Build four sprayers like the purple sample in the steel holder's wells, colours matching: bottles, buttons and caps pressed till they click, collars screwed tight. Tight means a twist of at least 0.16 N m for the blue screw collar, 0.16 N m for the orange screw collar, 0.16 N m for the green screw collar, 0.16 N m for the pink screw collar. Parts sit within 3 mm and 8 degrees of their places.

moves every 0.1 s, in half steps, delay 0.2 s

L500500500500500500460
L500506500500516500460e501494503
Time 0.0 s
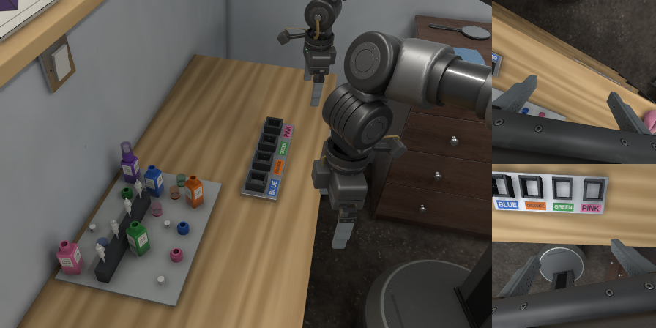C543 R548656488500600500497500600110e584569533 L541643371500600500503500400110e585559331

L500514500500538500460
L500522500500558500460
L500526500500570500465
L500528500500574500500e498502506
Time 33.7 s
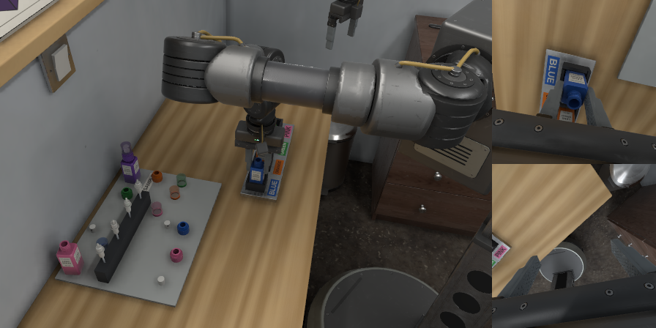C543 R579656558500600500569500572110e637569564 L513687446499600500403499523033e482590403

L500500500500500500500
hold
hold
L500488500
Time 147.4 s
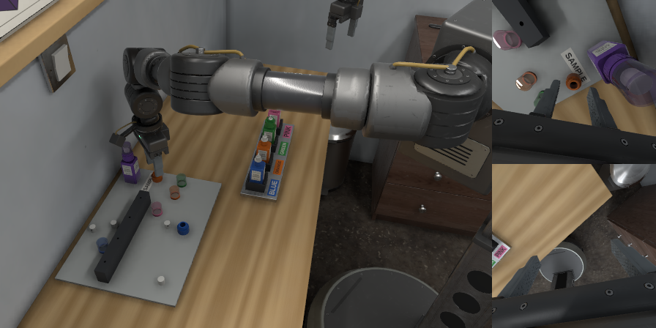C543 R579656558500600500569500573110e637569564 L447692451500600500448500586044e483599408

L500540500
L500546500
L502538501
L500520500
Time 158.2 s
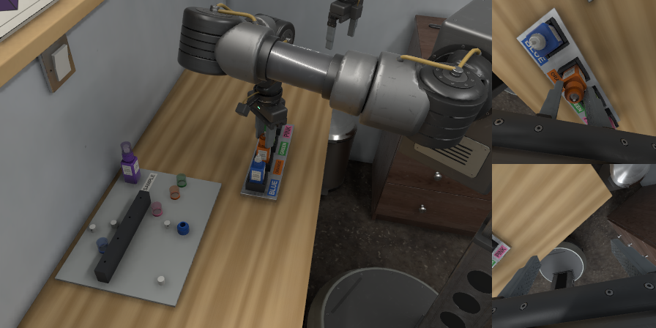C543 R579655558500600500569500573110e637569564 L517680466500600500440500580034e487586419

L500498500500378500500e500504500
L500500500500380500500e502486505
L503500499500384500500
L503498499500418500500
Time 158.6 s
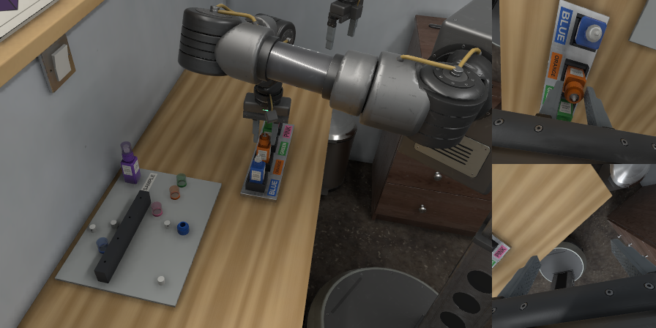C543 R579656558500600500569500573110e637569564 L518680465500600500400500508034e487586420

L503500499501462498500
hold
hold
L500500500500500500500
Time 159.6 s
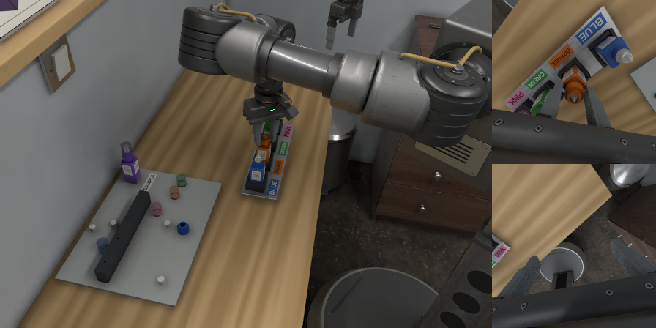C543 R579656558500600500569500573110e637569564 L518680465500600500407500462027e487586420

L500500500500518500500
L500500500500560500495e503490503
L500500500500598500500
L500500500500616500500
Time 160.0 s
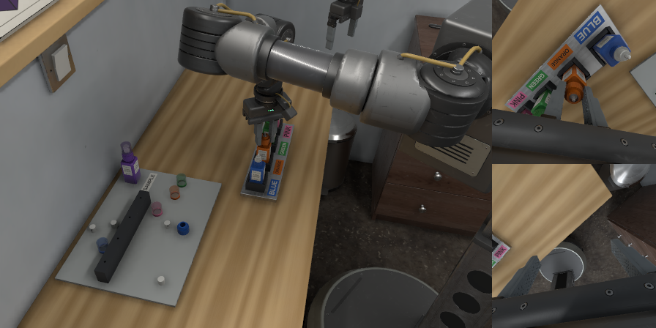C543 R579656558500600500569500573110e637569564 L518680465500600500404500470026e487586419

L500500500500620500500e504482506
L500500500500622500500
L500500500499622502500
L502500501500620500500e504484506
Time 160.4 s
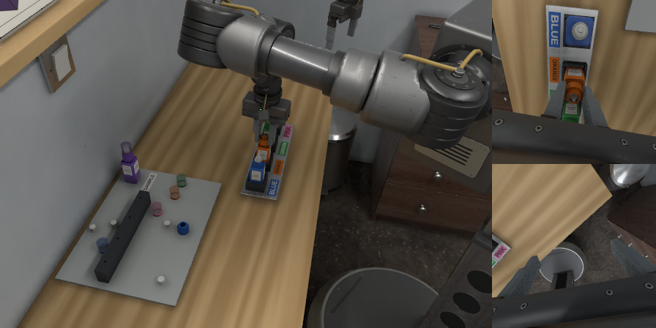C543 R579656558500600500569500573110e637569564 L517680465500600500412500547026e488583420

L502500501500620500500
L502500501500622500500
L502500501500622500500e507482509
L502500501500620500500
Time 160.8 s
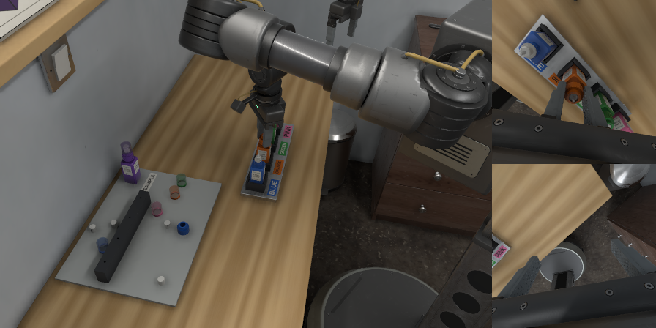C543 R579656558500600500569500573110e637569564 L517680466500600500476500597026e489580422

L502500501500620500500
L503500499500620500500
L503500499500620500500e506482507
L503500499500620500500
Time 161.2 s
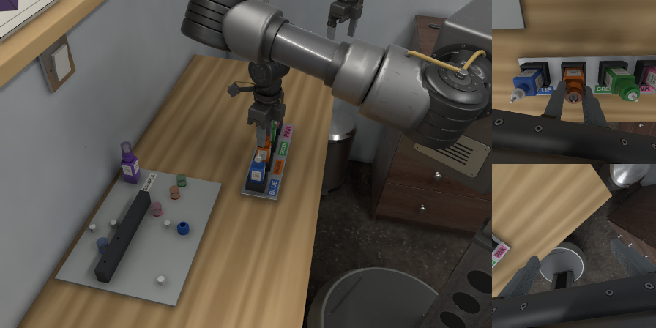C543 R579656558500600500569500573110e637569564 L517680466500600500556500583026e490576423

L503500499500622500500
L503500499500620500500
L503500499500620500500e500502500
L503500499500620500500
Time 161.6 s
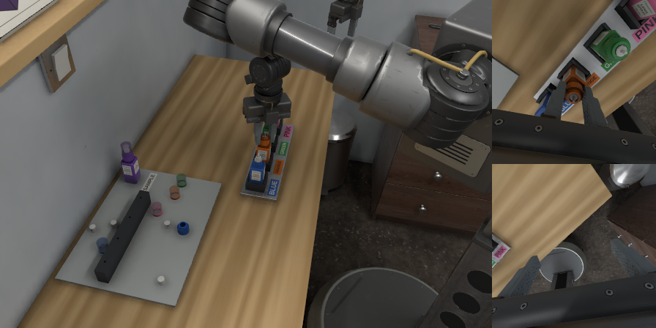C543 R579656558500600500569500573110e637569564 L518680466499600500600501504026e492573425

L501500496500620500500
L501500496498622499500e497504497
L501500498498620499500
L501500498500618500500
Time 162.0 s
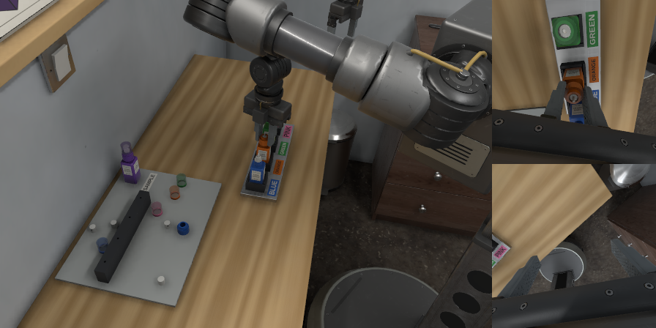C543 R579656558500600500569500573110e637569564 L518680466500600500577501436026e492573425

L501500498500620500500
L501500498500620500500
L501500498498602499500
L501500498500560500500
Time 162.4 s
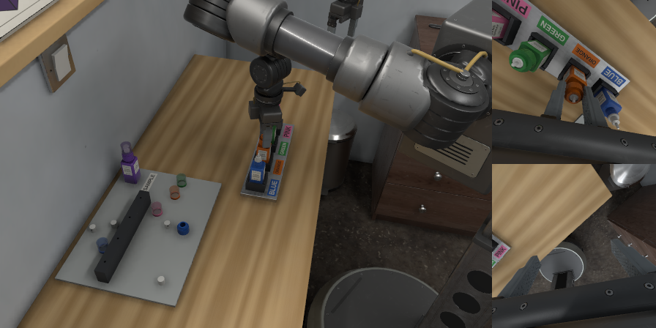C543 R579656558500600500569500573110e637569564 L518680466500600500505500400026e492573425

L500500500500522500500
hold
hold
L500500500500500500510
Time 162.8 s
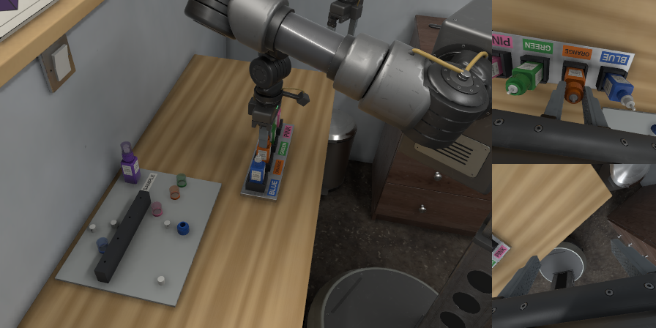C543 R579656558500600500569500573110e637569564 L518680466500600500468500405026e492571426

L500500500500500500508
hold
hold
L501500498500496500500
L500500500500462500500e500498500
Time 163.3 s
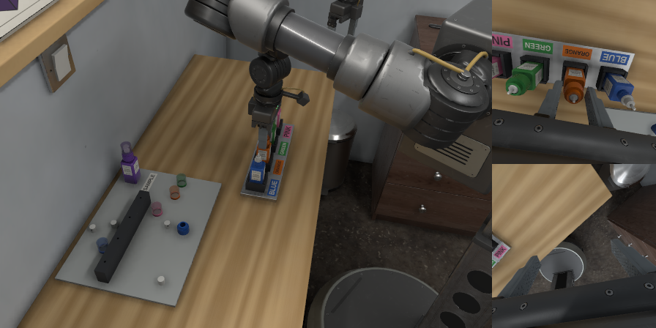C543 R579656558500600500569500573110e637569564 L518680466500600500468500405035e492571426

L500500500500418500500
L500498500500390500500
L500500500500382500500
L500500500500380500500
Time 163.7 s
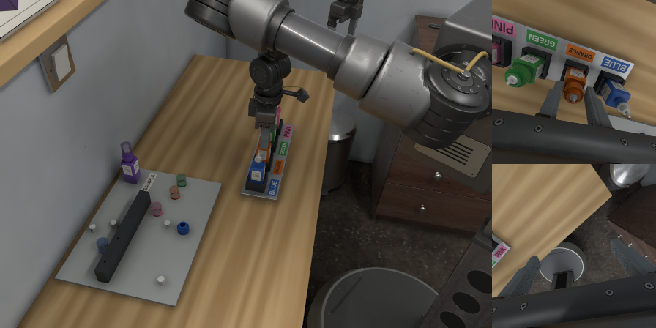C543 R579656558500600500569500573110e637569564 L518680466500600500504500400034e492573425

L499500502500380500500e495514496
L500500500500378500500
L500500500500380500500
L500500500500380500500
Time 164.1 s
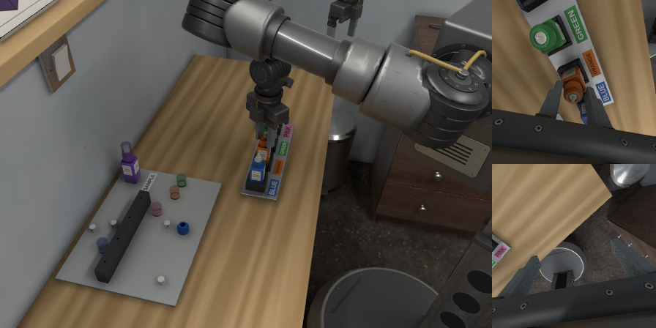C543 R579656558500600500569500573110e637569564 L518680466500600500569500428034e491575424

L498500499500380500500e497512497
L498500499500380500500
L498500499500380500500
L500500500500380500500
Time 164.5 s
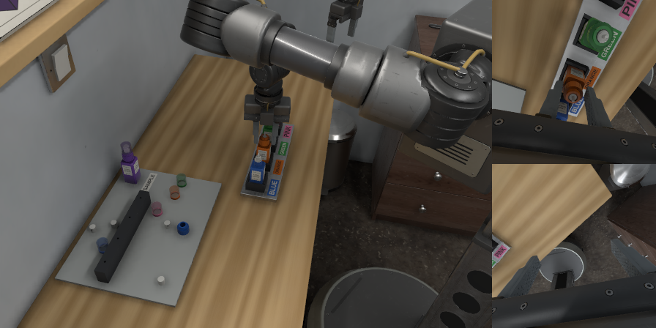C543 R579656558500600500569500573110e637569564 L518680466500600500599500514034e489579422

L500500500500382500500
L500498500500380500500e496510494
L499500497500380500500
L501500498500378500500
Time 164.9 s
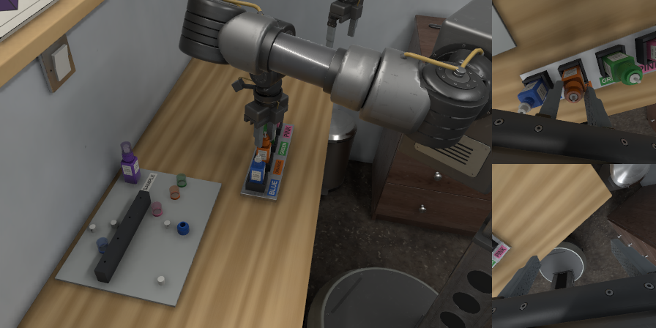C543 R579656558500600500569500573110e637569564 L518680466500600500557500582034e488583421

L501500498500380500500
L500500500500380500500e497510497
L500500500500380500500
L500500500500380500500
